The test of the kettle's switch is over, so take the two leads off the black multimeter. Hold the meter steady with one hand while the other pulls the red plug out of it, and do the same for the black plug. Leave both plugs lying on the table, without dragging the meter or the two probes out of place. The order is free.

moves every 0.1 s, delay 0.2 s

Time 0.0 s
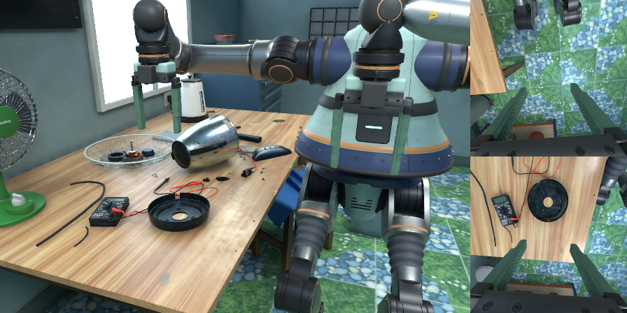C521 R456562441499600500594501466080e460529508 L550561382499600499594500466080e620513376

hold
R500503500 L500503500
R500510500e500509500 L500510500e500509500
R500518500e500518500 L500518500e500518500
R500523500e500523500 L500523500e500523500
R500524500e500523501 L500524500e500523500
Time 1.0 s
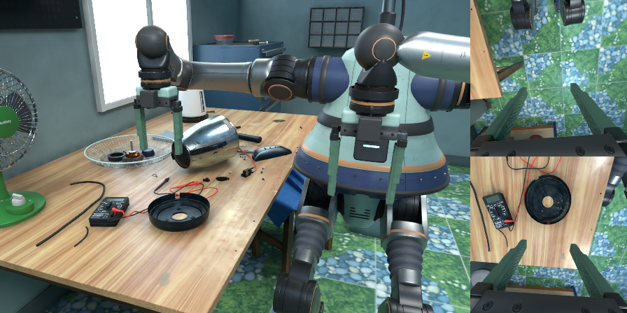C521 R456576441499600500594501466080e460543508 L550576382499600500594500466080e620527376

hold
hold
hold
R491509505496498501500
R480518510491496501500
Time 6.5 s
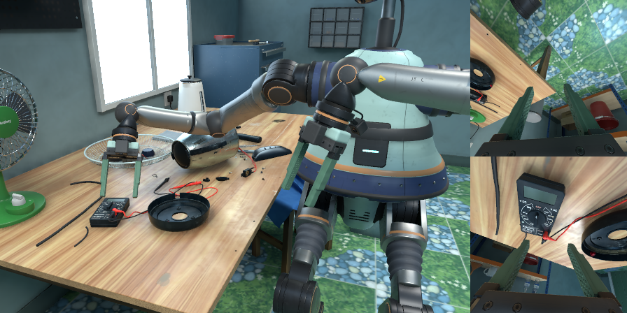C521 R425611458500581442597514518070e485581529 L524584404459591492547514413054e612537378

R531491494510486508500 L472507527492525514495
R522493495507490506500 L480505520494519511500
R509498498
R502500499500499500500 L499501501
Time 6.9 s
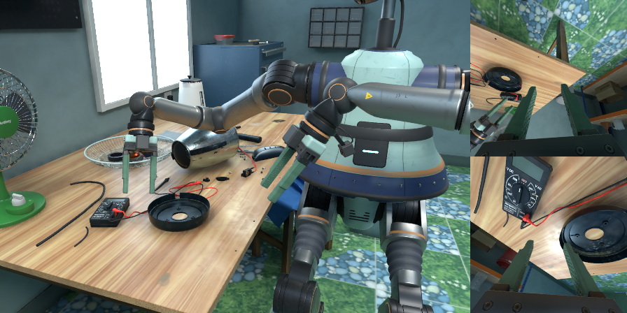C521 R438607456499589454589522540055e485579532 L512588416440580501510508401044e609542379

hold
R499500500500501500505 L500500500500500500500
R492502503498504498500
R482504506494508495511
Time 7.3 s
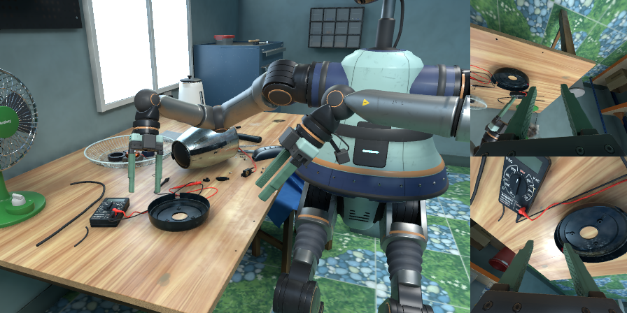C521 R439607455499589455588522542055e485579532 L511588417438579502506507400044e609542379

R470506510490512491500
R462508512488516489508
R458509513487518488500
R460508512488517489504
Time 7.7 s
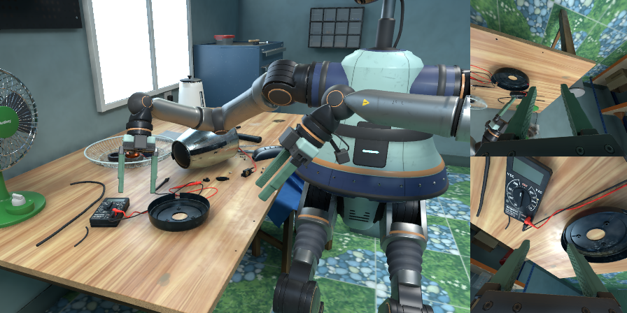C521 R429609459501584446595516527073e485581530 L511588417438579502506507400044e609542379

R468506510491514492500
R479504507494510495500
R489502504497505497500
R496501501
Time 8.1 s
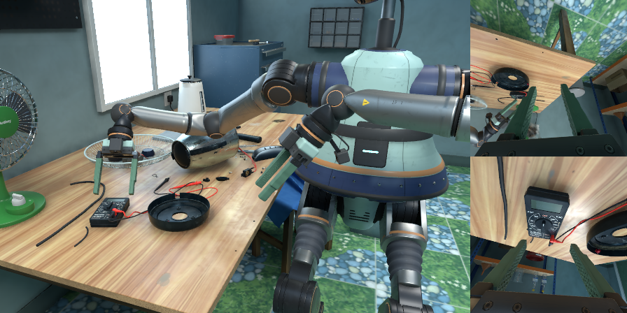C521 R413612464499573432600503501080e482582525 L511588417438579502506507400044e609542379

hold
hold
hold
hold
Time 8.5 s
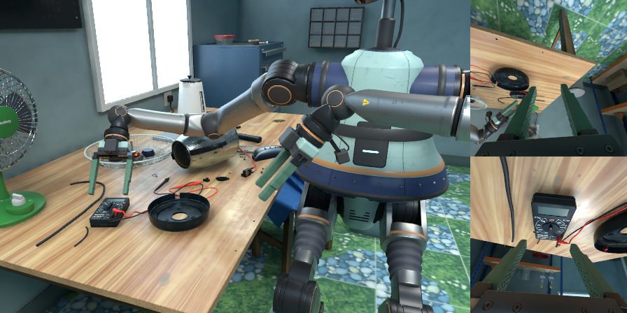C521 R412613464498573432600502500080e481582525 L511588417438579502506507400044e609542379

hold
R500501500
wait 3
R500510497
R500519495
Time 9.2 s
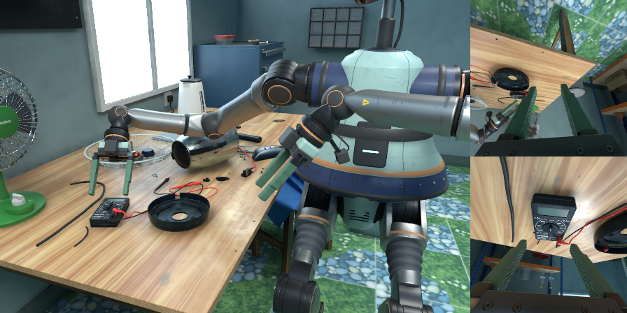C521 R412613464498573432600502500080e481582525 L511588417438579502506507400044e609542379

R499522494
R499521494
R500520494
R500517495
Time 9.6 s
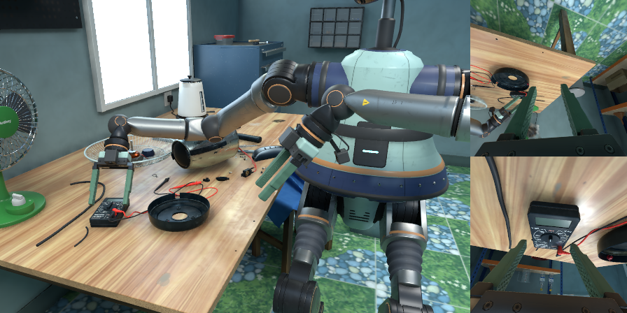C521 R412622462499573432600502500080e482585522 L511588417438579502506507400044e609542379

R500509497
hold
R500500500
R500500501500500500475
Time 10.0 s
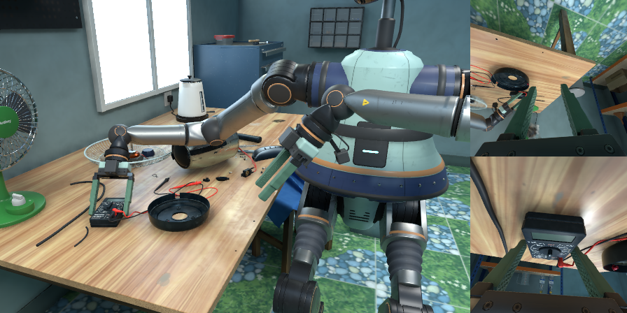C521 R412626460498573432600502500080e482586521 L511588417438579502506507400044e609542379

hold
R500500500
hold
hold
hold
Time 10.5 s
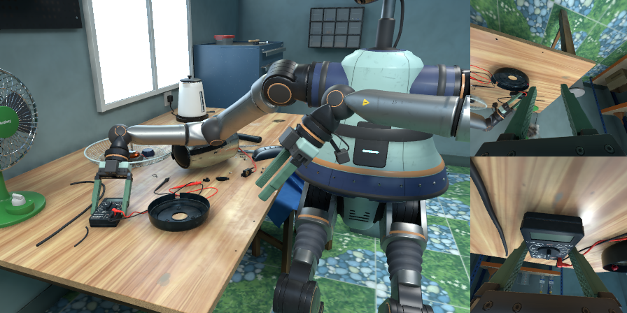C521 R412626460498573432600502500070e482586521 L511588417438579502506507400044e609542379

R500488500 L496501504499504502500
R502476500500499501500e498491508 L490503510498508504495
R512469497503495504500 L485504515496512506500
R525470495507490506500 L481505519495515509496
R538476493511485509500 L479506522495518510500
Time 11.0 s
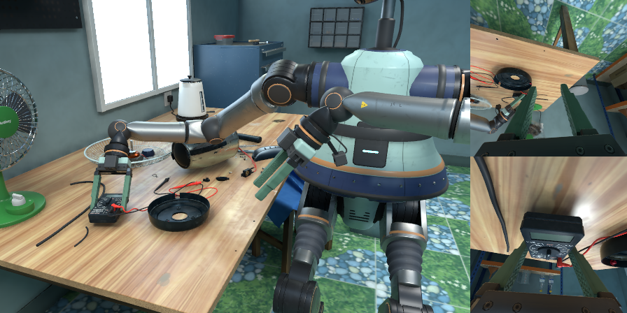C521 R414618460499574433600505503070e482583524 L507589420435576506495504400039e607544380

R547482491513481512500 L478506523494519510496
R550485491514479513500 L478506524494519511500
R549486491515478513500 L479506524494519511496
R549486490515478513500 L479506523494520511500
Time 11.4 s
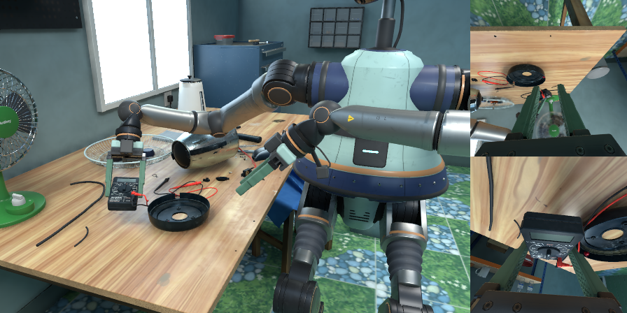C521 R431610457500584446595517527070e485581531 L498592429428568518471494405032e602550383

R549485490515478513500 L479506523494520510500
R548485491514479512500 L480506522495518509500e484503512
R543486492513481511500 L483505519495515508496e487504511
R534489493510485509500 L488504514496511507500e490507509
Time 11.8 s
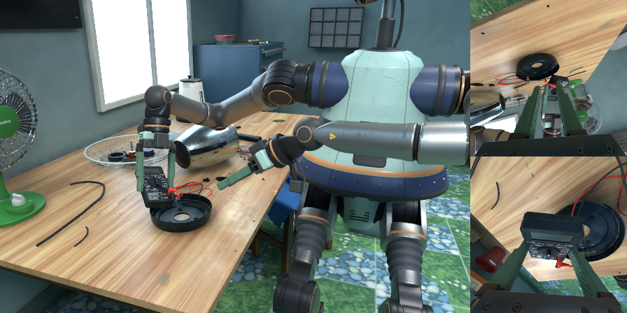C521 R452604453495594467576525560070e482574532 L489594439426559534446480418028e595552388

R522493495507490506500 L492502509498507505500e494506506
R511496497503495502500 Le497504503
L499500501499501501500
hold
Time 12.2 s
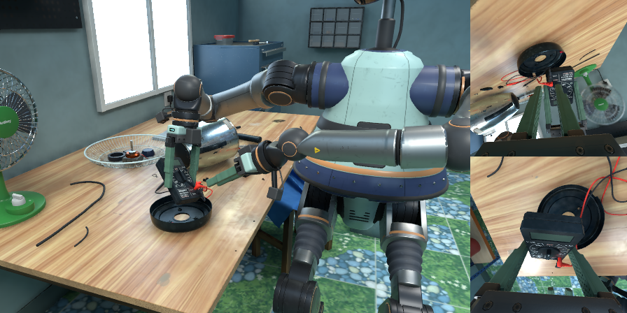C521 R465600450489597479560524577070e476569529 L484596445427554542437471428024e592555391

hold
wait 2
R500499499
hold
hold
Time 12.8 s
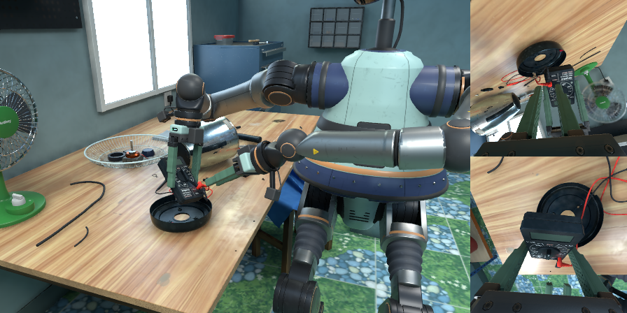C521 R465600450489597478560524577070e476569529 L484596445427554542437470428024e592555391

hold
L495506501500501499496
L490513503500501499495
L489513503
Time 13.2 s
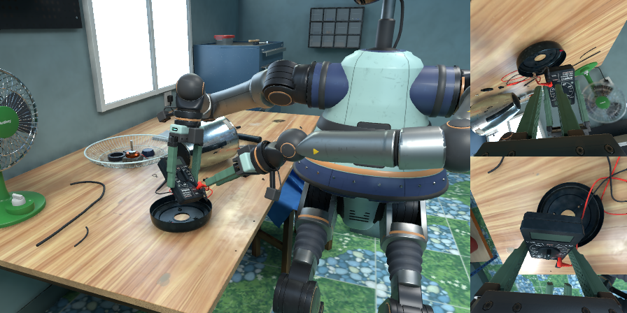C521 R465600450489597478560524577070e476569529 L483597445428554542436470429022e591556391

L491511503
L492509503
L493508503
L496505501
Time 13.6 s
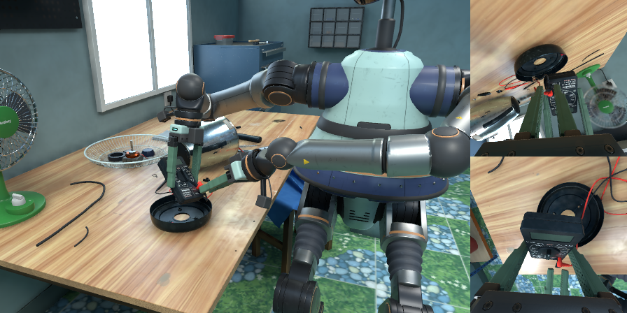C521 R465600450489597478560524577070e476569529 L479602447428555543436471429019e588560396

hold
hold
L500500500500500500481
hold
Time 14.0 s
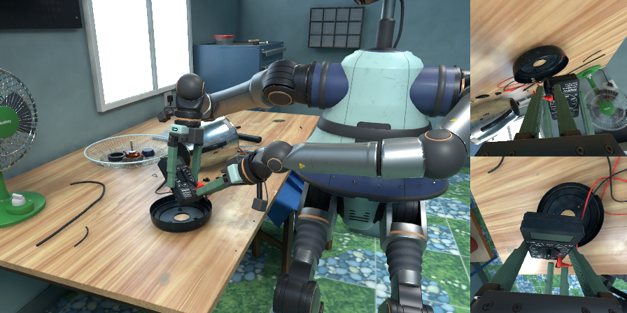C521 R465600450489597478560524577070e476569529 L478603447428555543436471429019e587561397

hold
hold
L501499500
L503496499
L505493498
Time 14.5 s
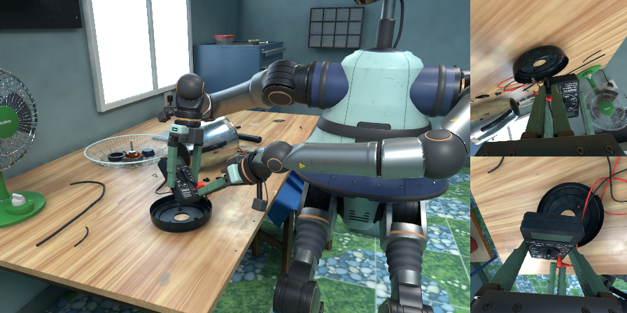C521 R465600450489597478560524577070e476569529 L478603447428555543436471429008e587561397

L507491497
R497501501501500502500 L508489496
L509489495
L508489496
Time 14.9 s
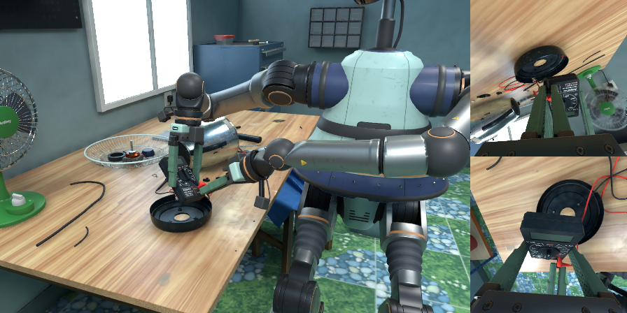C521 R465600450490597478560524576070e476569529 L480601446428555543436471429008e589559394

L506494498
hold
L500500500
hold
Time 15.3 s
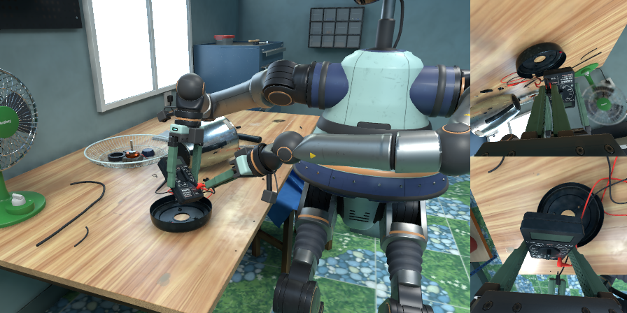C521 R465600450489597478559524577070e476569529 L483597445428555543436471429008e591557392

L501501501501500499500e499496500
R500499500501503501500 L508507509503500497500e501498499
R499499499503506503500 L516513518505499494500
R499498498505509505500 L526521528508498489500
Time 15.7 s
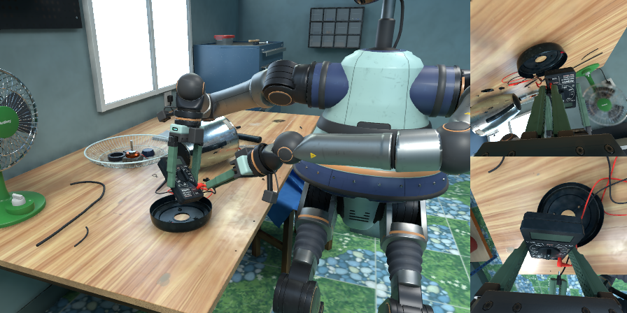C521 R465600450488597479561524576070e476568529 L484599446429555544435473429008e591556392

R499496497506511506500 L532527535511497487500
R499496497507513507500 L528532533510498488500
R499496497507514508500 L519534526507499491500
R499496498507513507500 L509534517504499495500
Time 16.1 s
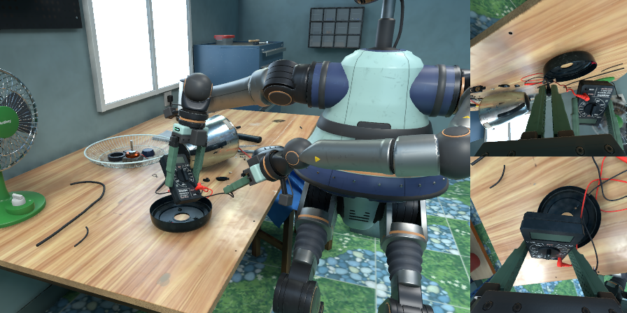C521 R465598449477597491570523567070e468561522 L495610460437560549435494424008e592560392

R500496498506511506500 L500531508
R500497499504508504500 L498523503
R500498499502505502500 L499514501500500500534
R500499500501503501500 L499507500
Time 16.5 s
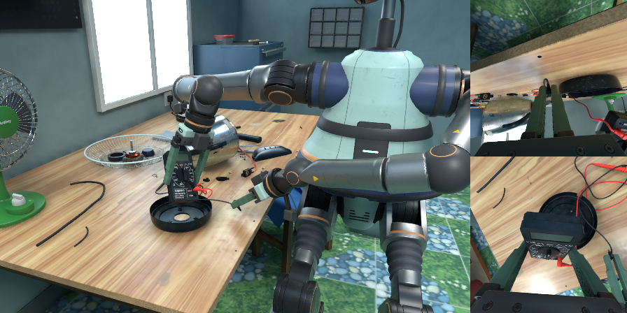C521 R465597448467594504579525556070e462550513 L497624464439561551436500423008e591569396

R500499500
L500500499
hold
hold
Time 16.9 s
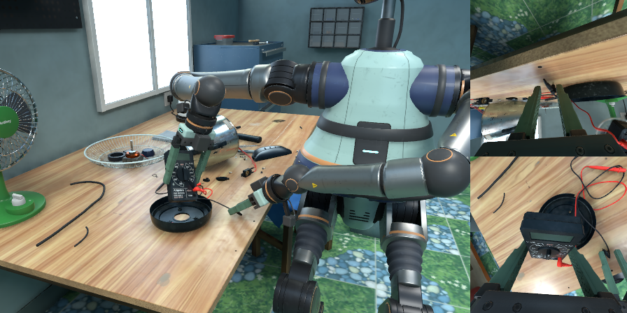C521 R465597448467594505580525555070e461549512 L497625465439560551436500423036e591570397

hold
hold
hold
hold
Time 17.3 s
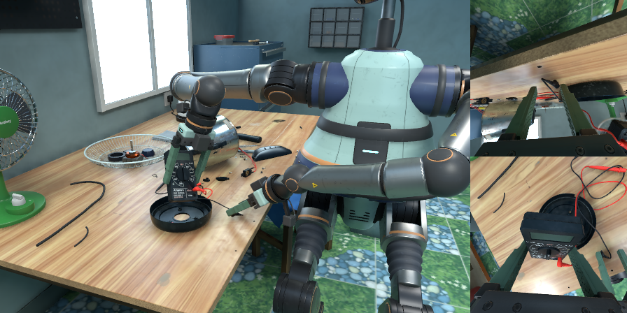C521 R465597448467594505580525555070e461549512 L497625464439561551436500423042e591570397

hold
hold
hold
hold
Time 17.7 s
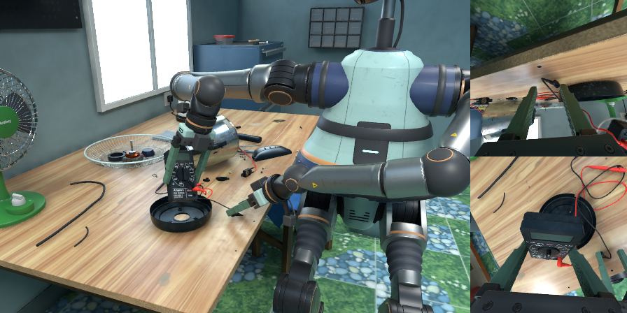C521 R465597448467594505580525555070e461549512 L497625464439561551436500423042e591570397

hold
hold
hold
hold
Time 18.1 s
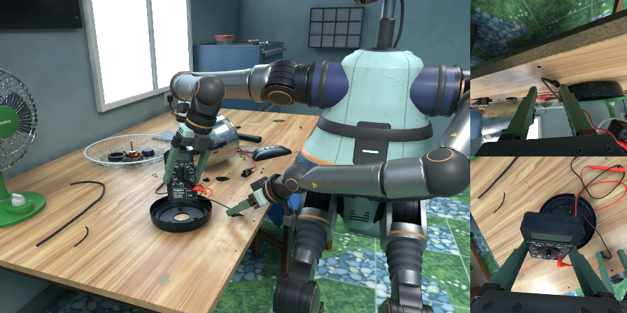C521 R465597448467594505580525555070e461549512 L497625464439561551436500423042e591570397

hold
hold
L509497493
L517492485501500500497
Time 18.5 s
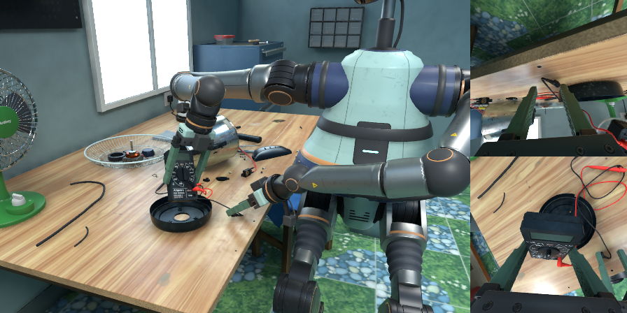C521 R465597448467594505580525555070e461549512 L497625464439561551436500423042e591570397

L513486480505496499500
L505481478510492498500
L492477479516487498500
L481474482521484498493
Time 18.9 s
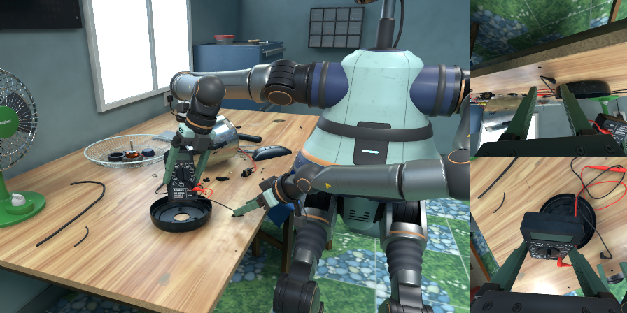C521 R465597448467594505580525555070e461549512 L502619456437558552441507420039e599568389

L476474483523482497500
L475474482522482497496
L476474481522482497500
L476475482522482498497
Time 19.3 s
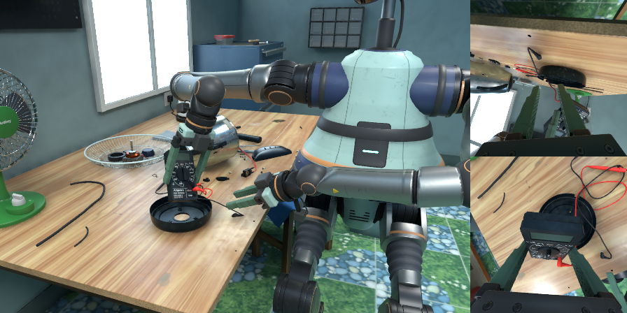C521 R465597448467594505580525555070e461549512 L493608448425543550464537414028e602572389

L477476482522482498500
L479477483520484498500
L483482486515488498500
L489489491510492498500
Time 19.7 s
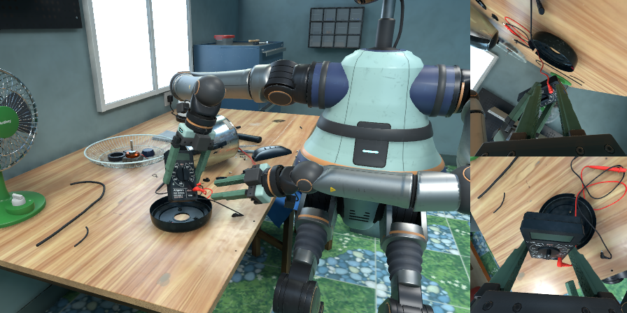C521 R465597448467594505580525555070e461549512 L483597440414531541487564425025e602577392

L495494495505495499500
L498498498502498500500
hold
hold
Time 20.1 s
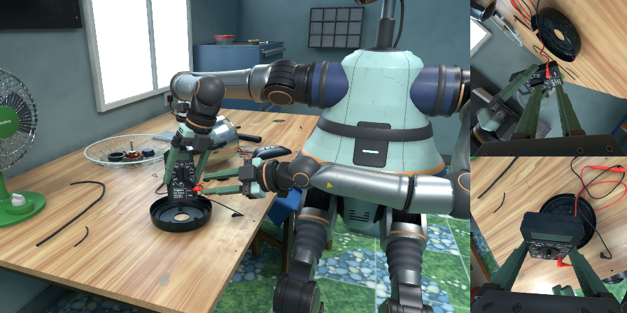C521 R465597448467594505580525555070e461549512 L480594437412529537494572431025e601580395

L495505506499501500494
L489510510
L488510510
L491509509
